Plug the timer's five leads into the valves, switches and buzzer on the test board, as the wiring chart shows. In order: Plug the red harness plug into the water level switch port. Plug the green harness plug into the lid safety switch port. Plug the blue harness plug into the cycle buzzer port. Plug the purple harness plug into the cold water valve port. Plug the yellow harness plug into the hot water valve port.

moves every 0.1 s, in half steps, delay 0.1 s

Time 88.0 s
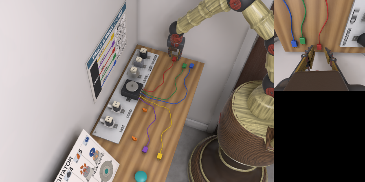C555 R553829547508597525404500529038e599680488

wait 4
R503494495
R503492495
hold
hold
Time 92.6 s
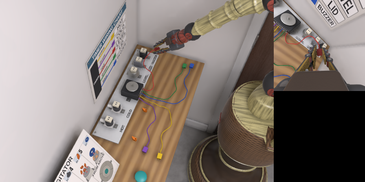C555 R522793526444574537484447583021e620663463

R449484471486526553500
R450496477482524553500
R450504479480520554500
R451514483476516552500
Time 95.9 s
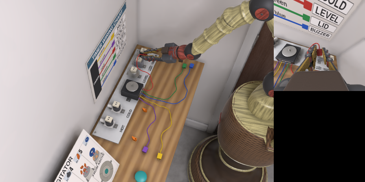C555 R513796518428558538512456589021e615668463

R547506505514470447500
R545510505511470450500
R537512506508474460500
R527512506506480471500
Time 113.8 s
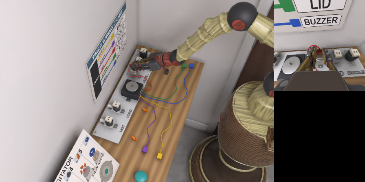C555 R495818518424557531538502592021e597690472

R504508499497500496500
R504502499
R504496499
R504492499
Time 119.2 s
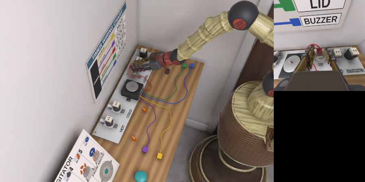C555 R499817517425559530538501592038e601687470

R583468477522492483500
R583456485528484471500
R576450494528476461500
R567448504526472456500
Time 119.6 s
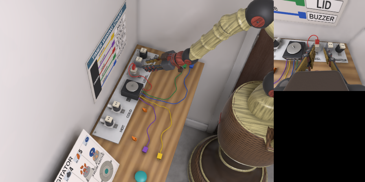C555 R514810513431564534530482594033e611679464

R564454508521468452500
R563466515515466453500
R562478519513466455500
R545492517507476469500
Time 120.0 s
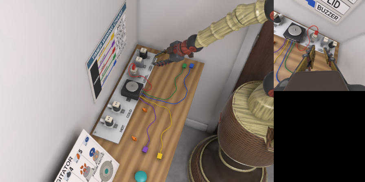C555 R529801516449581530494462592033e623666460

R526498512503486481500
R518502509500492488500
R516498510501492492500
R518498509501492492500
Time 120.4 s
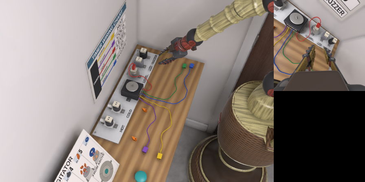C555 R533802517456585528483461590033e620662463

R518500509501494492500
R516500510501494492500
R515500506501492492500
R515500504499492492500
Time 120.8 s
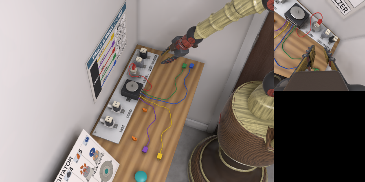C555 R535802519459587527477461589033e619661464

R515500506499492494500
R524502512502488488500
R546510523504474475500
R565518530504464463500
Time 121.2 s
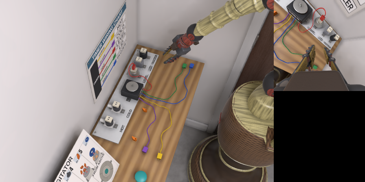C555 R541804521466591524462464585033e619661466

R572522534506460461500
R570526532510458458500
R563530529510456458500
R556540524508456458500
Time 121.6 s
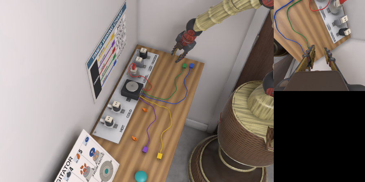C555 R555810528487597522429476566033e616663471

R552552520506458461500
R545562515504460463500
R534564511503464469500
R523558507501474478500
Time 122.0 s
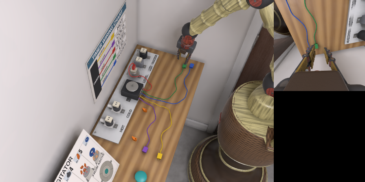C555 R564822532506597523409495542033e608670478

R516546502500488488500
R510530500
R506516499
hold
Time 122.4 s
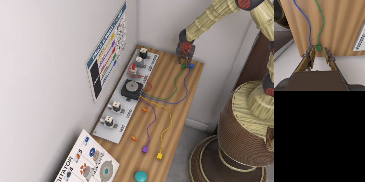C555 R566830533510597523407501537033e603674482

hold
hold
R502498498
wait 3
R502498498
R502502498500498500500
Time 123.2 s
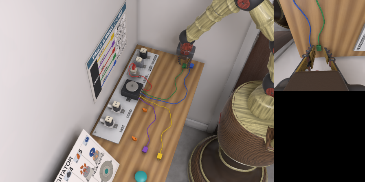C555 R566830533510597523407500537033e603675482

R502508498
R502510498502498502500
R502510498502498502500
R502508498
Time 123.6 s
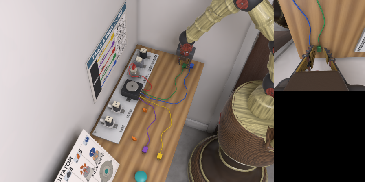C555 R566833533509597524406500535033e602676483

R500508498
R500508500500498500500
R502508500
R502508500
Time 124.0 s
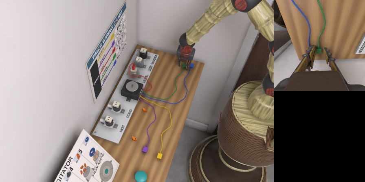C555 R566835533509597524406500535033e601677484

R502508498
R502506498
hold
hold
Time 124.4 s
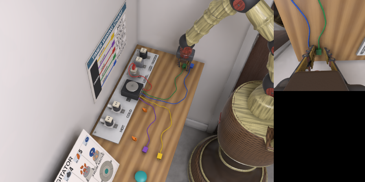C555 R566837533509597524406500534033e600678484

R502500498500500500467
hold
hold
hold
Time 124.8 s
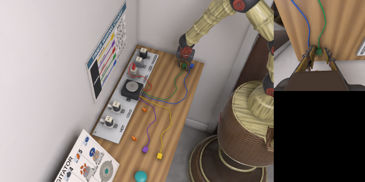C555 R566837533509597524406500534033e600678484

hold
hold
hold
hold
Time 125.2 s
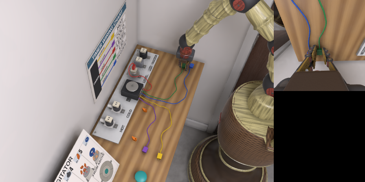C555 R566837533509597524406500534021e600678484

hold
hold
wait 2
R495476495
R489450492501500504500
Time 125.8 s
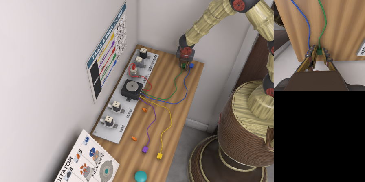C555 R566837533509597524406500534021e600678484

R478424487500512516500
R469414484500526528500
R461412486498536539500
R455416487494538543500
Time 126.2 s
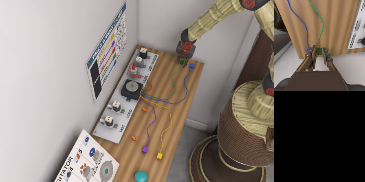C555 R561824531501597525410490542021e608670477

R452422487493538544500
R446426490493540546500
R442432493497540547500
R441436495501538546500
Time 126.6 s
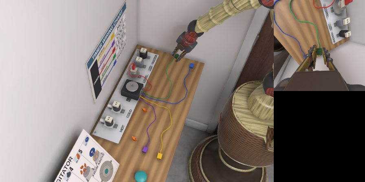C555 R550806528474593525436464568021e621660468

R441444497503538548500
R443452499503536548500
R443462501502534550500
R442468503500532553500
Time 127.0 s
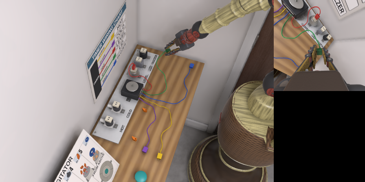C555 R537795528453580536472447580021e624659463

R442476503496530553500
R444482506492528554500
R447492510486524555500
R447500512482520553500
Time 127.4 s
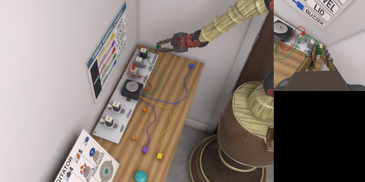C555 R525791529435561545510448585021e619664465

R448510516476516552500
R450520518472510553500
R452534517468504554500
R454548517467500552500
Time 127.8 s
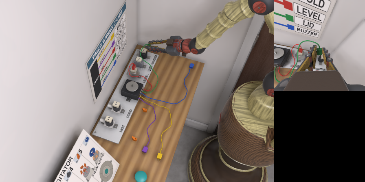C555 R514794532420542543535473590021e607674476

R462558516472498543500
R470562515479498534500
R481552509487498520500
R492540503
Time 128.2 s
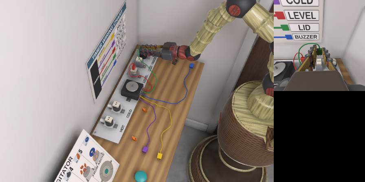C555 R506807536411526536538500593021e595691489

R498520500
R500510498
hold
hold
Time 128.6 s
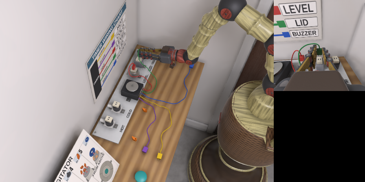C555 R505811536410525536537502593021e594694491

hold
hold
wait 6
R503508495
R503520493
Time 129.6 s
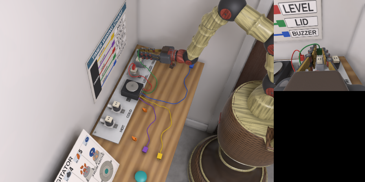C555 R505812536410525536537502593021e593695491

R503522493
R502514498
R502508500
R502504498
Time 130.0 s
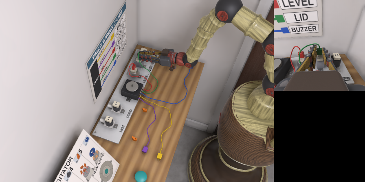C555 R505816536410525536537502593021e592698492

R502502498
R500500498
hold
R498500500
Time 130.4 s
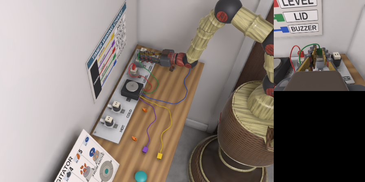C555 R505817536410525536537502593021e591699493

hold
R498502500
R502502498
R504502497
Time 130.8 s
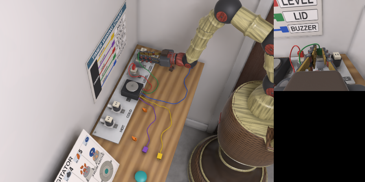C555 R505817536410525536537502593021e591700493

R506502497
hold
hold
R504506497
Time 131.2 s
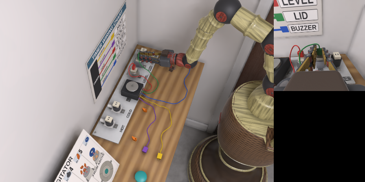C555 R505817536410524536537502593021e591700493

R503510495
R503516495
R504518497
R504520497
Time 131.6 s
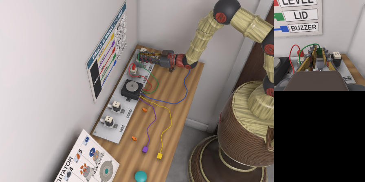C555 R505818536410523536537502593021e590702493

R504522497
hold
hold
R504508497
R504502497
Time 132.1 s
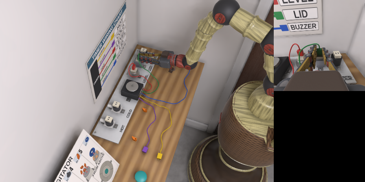C555 R505819536410523536537502593021e589702494

R502496498
R504492497
R504490497
hold
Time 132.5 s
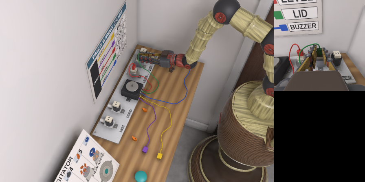C555 R504819536410525536537502593021e590701493

hold
R504494497
hold
hold
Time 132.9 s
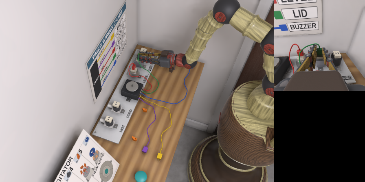C555 R504819536410525536537502593021e590701493

hold
R504494497500500500517
hold
hold
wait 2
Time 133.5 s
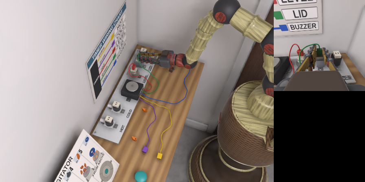C555 R505818536410525536537502593029e590700493

hold
hold
hold
hold
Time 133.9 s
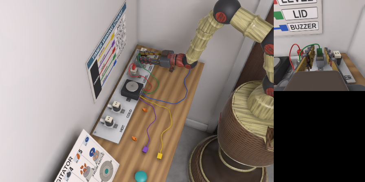C555 R505819536410525536537502593038e590700493

R524490488500502500495
R547484479502504498500
R571474473510504488500
R581466473518504475500
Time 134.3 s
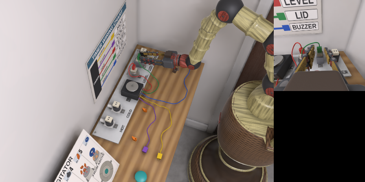C555 R511817533411527537539500592038e592698492

R580460478525504462500
R570454483529504453500
R561452489530500447500
R558456493530494445500
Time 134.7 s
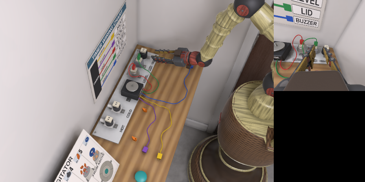C555 R529808529424545547535468588033e607677477

R556464497524488446500
R557472499520484444500
R559484501512478446500
R561496503506474445500
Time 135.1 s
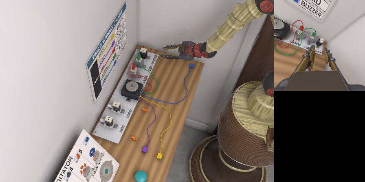C555 R540802529439564547507446584033e620665467

R563504504502472445500
R561508505500474447500
R547508505498480462500
R531504503496486476500
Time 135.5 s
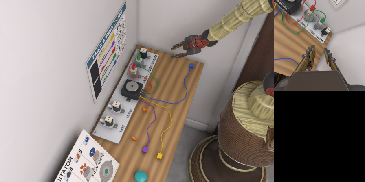C555 R552804530457582538474448581033e626661465

R525504502495490483500
R523502503498490484500
R523502505498490486500
R523498505498490486500
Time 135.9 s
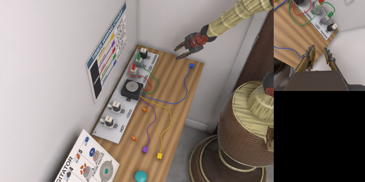C555 R556806530464587533462454580033e626660466

R525502504496490486500
R533508505497484480500
R541514504496478474500
R547518505497474468500
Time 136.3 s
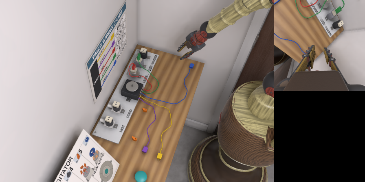C555 R562808531473592528446462575033e625659469

R549526503499468464500
R549534503502462457500
R545546503501460455500
R539552502502460457500
